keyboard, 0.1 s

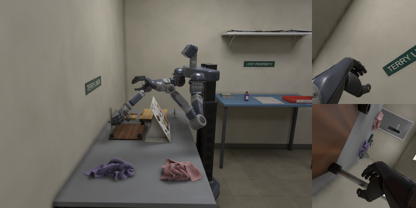R -335 575 1701, -80 27 -53, 56 5 -82, 38, tips 15 20 125, 21 73 126, 4 73 125, -13 73 121, -28 75 110. L -140 263 1550, -92 38 -15, 37 93 6, 34, tips 15 -22 124, 21 -71 126, 4 -71 125, -12 -72 122, -27 -74 109. Base. Camera 1508, 0 24 97, 100 0 0

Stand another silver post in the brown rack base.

L> x1
